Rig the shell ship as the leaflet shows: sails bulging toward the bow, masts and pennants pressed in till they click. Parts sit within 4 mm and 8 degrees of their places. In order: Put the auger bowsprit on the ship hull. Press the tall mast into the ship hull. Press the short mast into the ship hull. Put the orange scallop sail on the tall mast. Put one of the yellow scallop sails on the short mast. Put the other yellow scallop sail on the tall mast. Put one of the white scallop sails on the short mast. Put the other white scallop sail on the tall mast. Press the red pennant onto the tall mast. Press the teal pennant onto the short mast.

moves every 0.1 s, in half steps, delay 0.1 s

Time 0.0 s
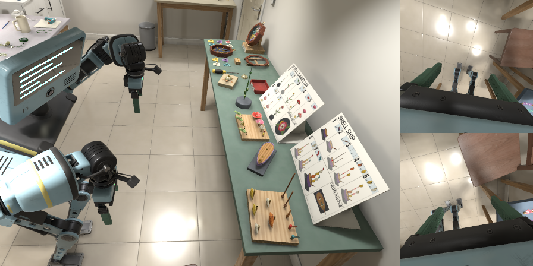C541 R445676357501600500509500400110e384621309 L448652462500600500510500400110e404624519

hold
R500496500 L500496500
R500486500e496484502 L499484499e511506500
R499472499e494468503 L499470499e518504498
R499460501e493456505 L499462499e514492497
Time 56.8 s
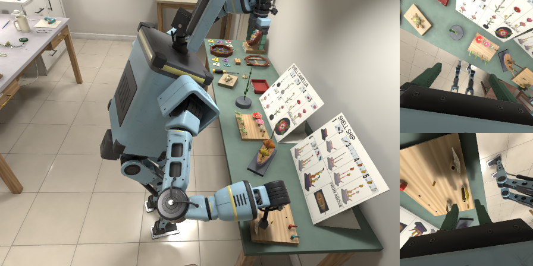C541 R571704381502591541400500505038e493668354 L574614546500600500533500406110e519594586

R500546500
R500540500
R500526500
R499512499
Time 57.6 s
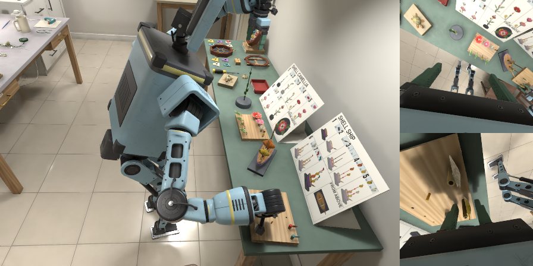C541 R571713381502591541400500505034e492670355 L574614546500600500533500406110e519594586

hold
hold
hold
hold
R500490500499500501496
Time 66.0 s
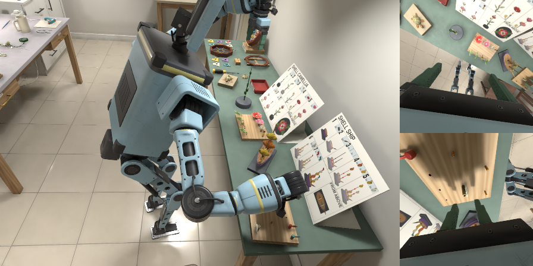C541 R587704390502590543400500505038e510664353 L574614546500600500533500406110e519594586

hold
hold
R500510500
R499524499497500500500
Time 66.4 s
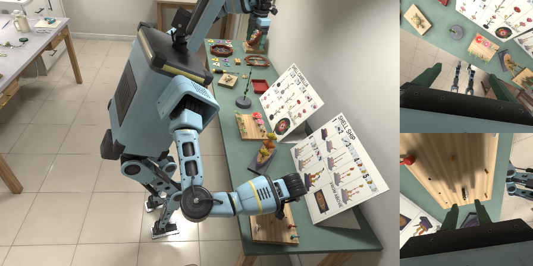C541 R587705390502591542400500504038e510664353 L574614546500600500533500406110e519594586

R499534499
R499540499
R501536499
R500526500
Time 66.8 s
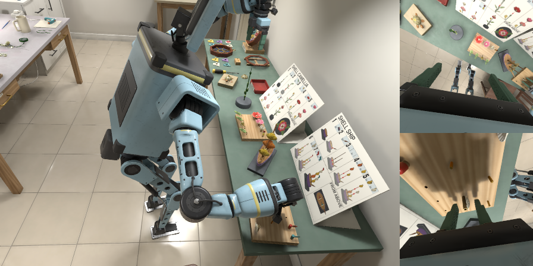C541 R586712390502591541400500504038e509666354 L574614546500600500533500406110e519594586

hold
R500504500
hold
R500500500500500500474
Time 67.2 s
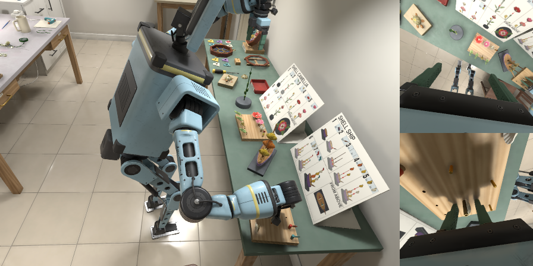C541 R586714390502591541400500504038e509666354 L574614546500600500533500406110e519594586

hold
hold
hold
hold
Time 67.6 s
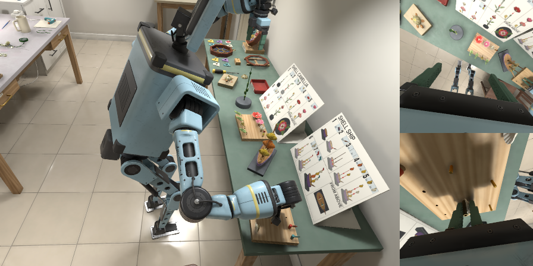C541 R586714390502591541400500504015e509666354 L574614546500600500533500406110e519594586

R500500500500500500496
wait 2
R500492500
R500480500
R500468500
R500460503500498500500
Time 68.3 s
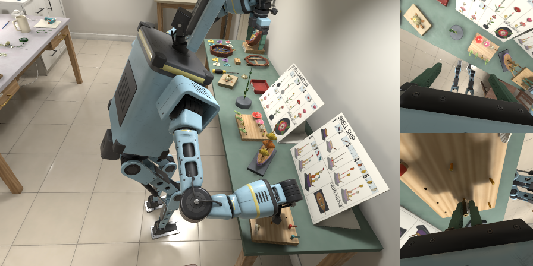C541 R586710390502591541400500505015e509665354 L574614546500600500533500406110e519594586

R509448517500486500500
R520438535500472500500e553446492
R529434548500466500500
R532434557500464500500
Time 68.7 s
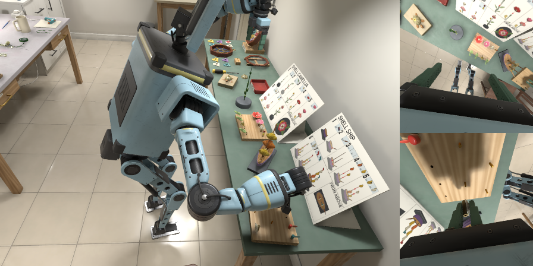C541 R590697397495591540401500487015e519655352 L574614546500600500533500406110e519594586

R529436560501462501500
R525436561501462501500
R522438561500464500500
R517440567500464500500e563386544
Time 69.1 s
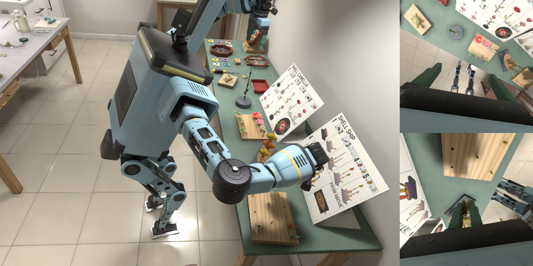C541 R596683410483591537408499460015e536627357 L574614546500600500533500406110e519594586

R509446573503462500500
R503452576503462500500
R498458579501464501500
R492470585501464501500
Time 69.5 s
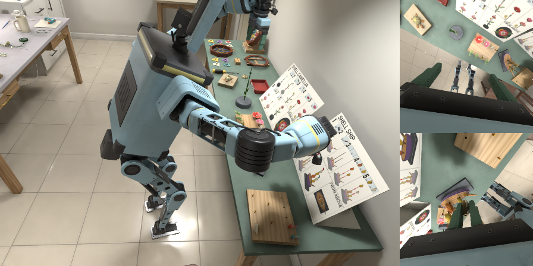C541 R597673427473591531424499435015e548610368 L574614546500600500533500406110e519594586

R488488587500462500500
R486506583500464500500
R487524561501470501500
R493534534503478500500
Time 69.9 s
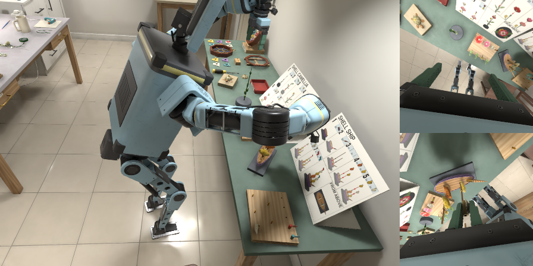C541 R595673444465591523443499418015e558604382 L574614546500600500533500406110e519594586

R498524511
hold
R500500500500500500500
hold
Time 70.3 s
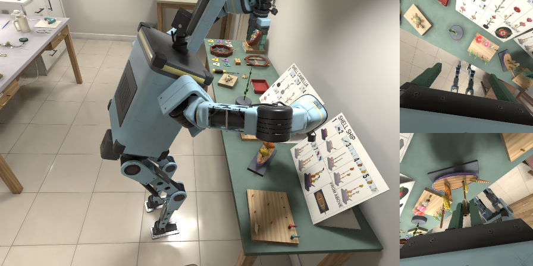C541 R594677446464591522447500415015e560605383 L574614546500600500533500406110e519594586

R499500501
R490500505
R481502509
R478506512499500499500
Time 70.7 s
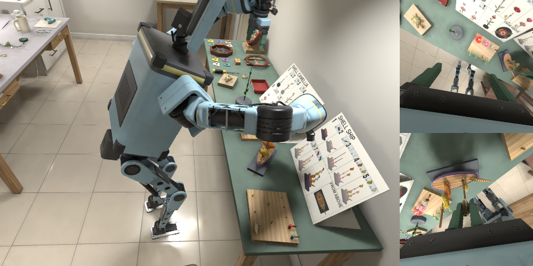C541 R592677447464591522447499415015e559604383 L574614546500600500533500406110e519594586

R482508511
R489508506
R496508502
R500510500
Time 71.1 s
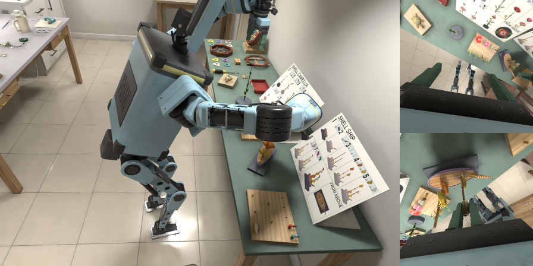C541 R589679449464591521448499415015e559604383 L574614546500600500533500406110e519594586

R501512499
hold
R500502500
hold
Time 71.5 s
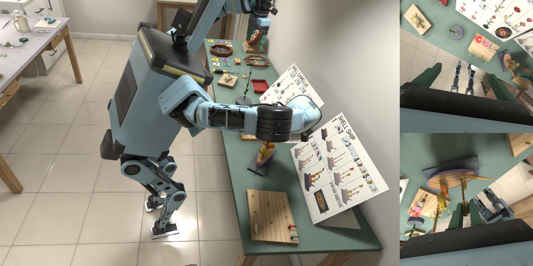C541 R590680449465591521447499415015e559605383 L574614546500600500533500406110e519594586

hold
R500524500
R500548500
R500554500
R500542500
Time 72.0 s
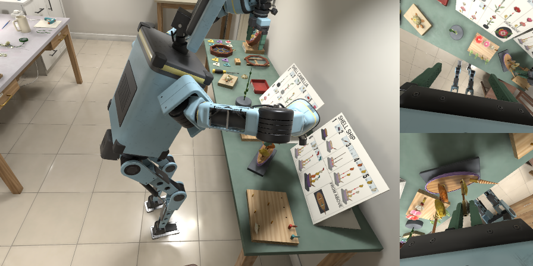C541 R590688449464591521448499415015e561607384 L574614546500600500533500406110e519594586

R499524499
R500508500501500499523
hold
hold
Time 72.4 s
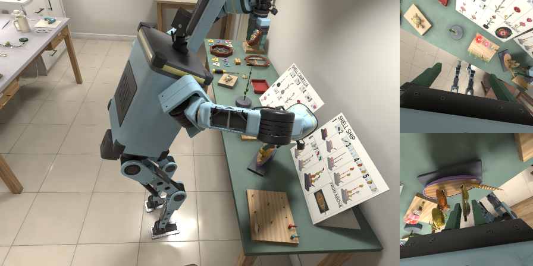C541 R590691449465591522448500415038e562609384 L574614546500600500533500406110e519594586

hold
hold
hold
R503486497
R508470494
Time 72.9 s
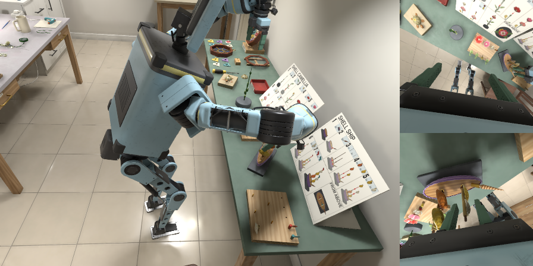C541 R590690448465591521448500415038e562608384 L574614546500600500533500406110e519594586

R512458492
R512452487500502500500
R507452460500512500500
R498460431499522501500
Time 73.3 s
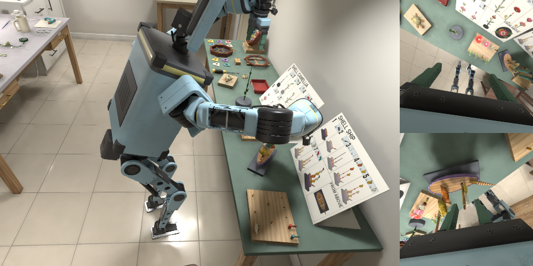C541 R592680444466591523444500417038e558606380 L574614546500600500533500406110e519594586

R485480410499530501500e434536415
R476500405500532500500
R472516409500532500500
R471522413500532500500
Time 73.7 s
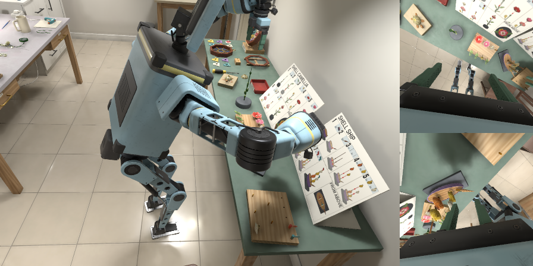C541 R588679424472591531426500432038e541618361 L574614546500600500533500406110e519594586

R472526418500530500500
R474528422499530501500e428650466
R475530418497530500500e429636486
R472534409497532500500e421614495
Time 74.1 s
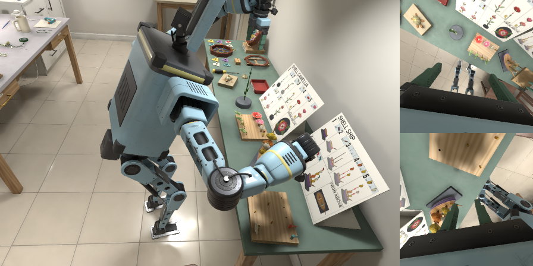C541 R582684406480591537413501451038e524650353 L574614546500600500533500406110e519594586

R472536406499534501500e418574495
R472538404499534501500e420534492
R475538403497534500500e425512490
R476536405497534500500e429500492
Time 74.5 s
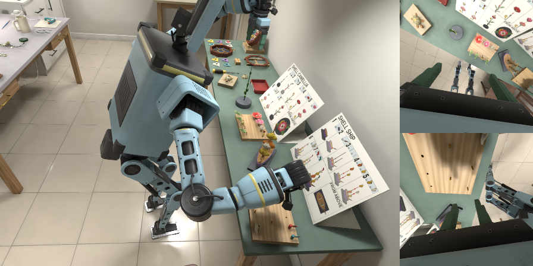C541 R576692386490591541403500475038e507661352 L574614546500600500533500406110e519594586

R478536406497534500500e436500496
R479536407497532500500e448506501
R484536420499528501500
R489530441500520500500
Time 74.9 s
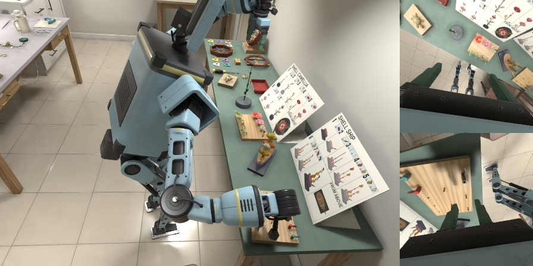C541 R571700366499591542400500499038e495662352 L574614546500600500533500406110e519594586

R494520468499512499500
R498508487
hold
R500500500499500501500
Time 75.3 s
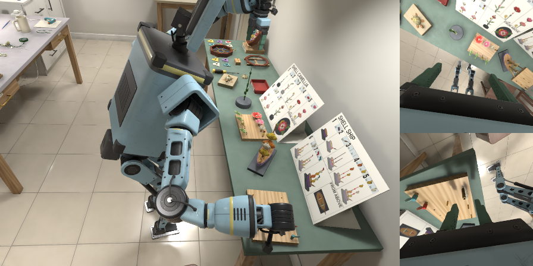C541 R570703362502591541400500504038e493663352 L574614546500600500533500406110e519594586

hold
hold
R500506500
R501518501
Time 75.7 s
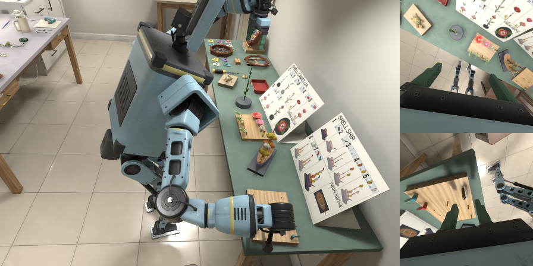C541 R570703362502591541400500504038e493663352 L574614546500600500533500406110e519594586

R500532503503500500500
R499544501
R500542500
R500532500
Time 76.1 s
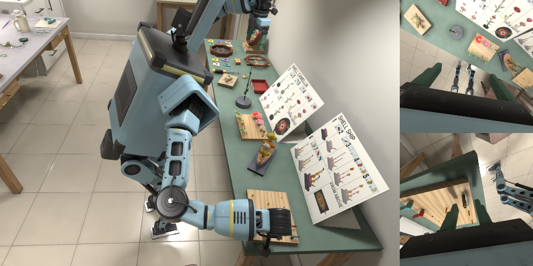C541 R570712362501591542400499504038e493665353 L574614546500600500533500406110e519594586

R500518500
R500508500
hold
R500500500500500500474
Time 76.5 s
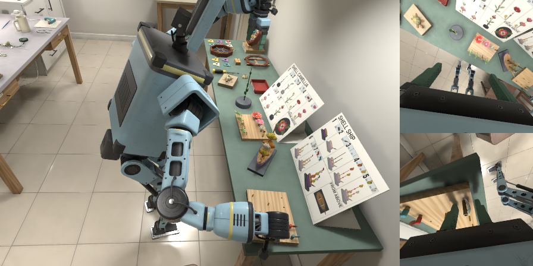C541 R570714362502591542400500504038e493666353 L574614546500600500533500406110e519594586

hold
hold
hold
hold
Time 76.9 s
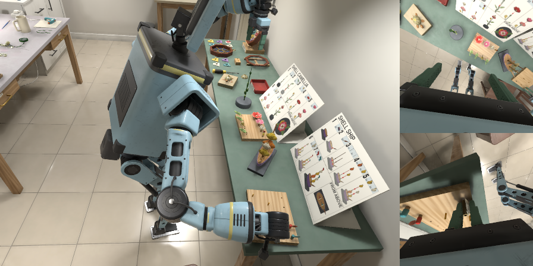C541 R570714362502591542400500504016e493666353 L574614546500600500533500406110e519594586

hold
R500492500500500500496
R500482500
R500470500
R504462504
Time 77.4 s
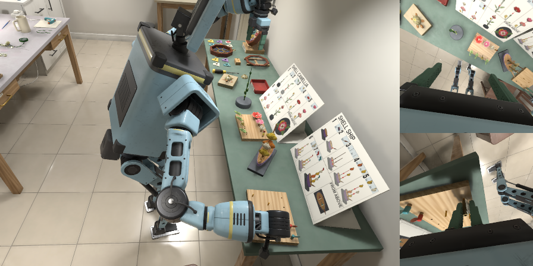C541 R570710362502591542400500505015e493665353 L574614546500600500533500406110e519594586

R525464526500492500500
R546472550500482500500
R558474567499474501500
R560472574500472500500
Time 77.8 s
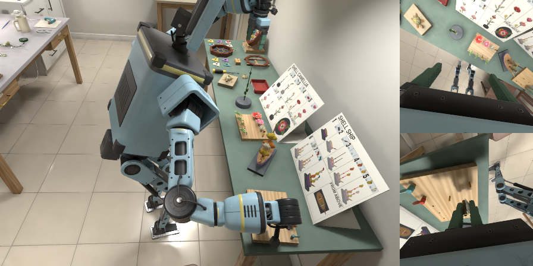C541 R579703372496591541400499492015e504660351 L574614546500600500533500406110e519594586

R557466577501470499500
R553462578503470500500
R549456580501470501500
R544452579500472500500
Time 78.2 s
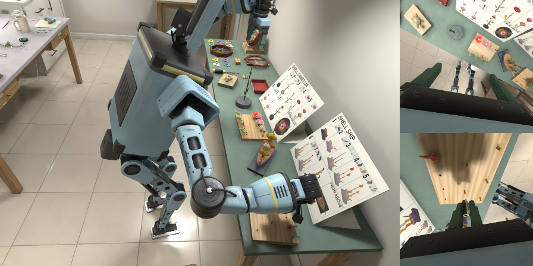C541 R590695389486591540405499470015e522647352 L574614546500600500533500406110e519594586

R539448579501472499500
R535448581501470499500
R529446581501470499500e571418538
R523444584503470500500e563428544
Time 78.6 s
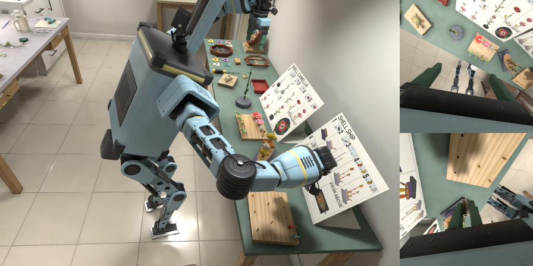C541 R598684406479591536414499450015e538627358 L574614546500600500533500406110e519594586

R518444584503470500500e559436548
R516444586500470500500e556442554
R509448587500470500500
R507452590500470500500
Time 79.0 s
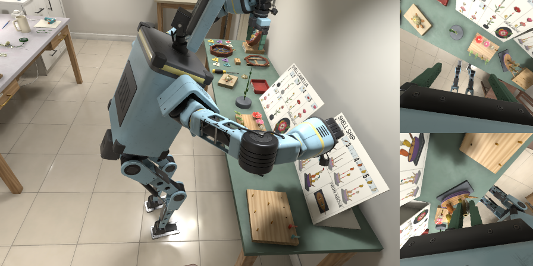C541 R602672425471591530428500431015e551614370 L574614546500600500533500406110e519594586

R505456592500472500500
R504462593501472501500
R501470596503476500500
R501478593501482499500
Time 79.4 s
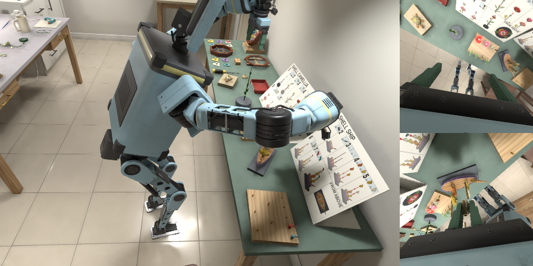C541 R603663446465591524443500418015e561605385 L574614546500600500533500406110e519594586

R500490576500490500500
R499500554
R500504527
R502502507
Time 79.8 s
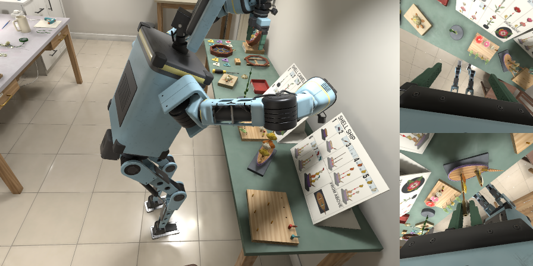C541 R602663459464591522447500415015e566603395 L574614546500600500533500406110e519594586

hold
hold
R489502506
R478504512
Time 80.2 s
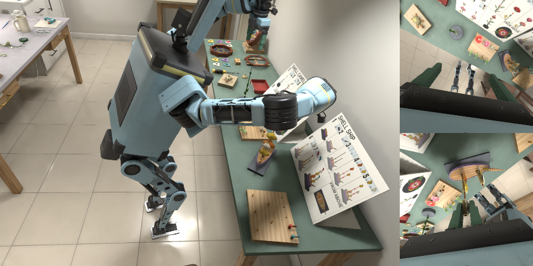C541 R602663459464591522447500415015e566603394 L574614546500600500533500406110e519594586

R475508515501500499500
R479510514
R488508508
R496508502
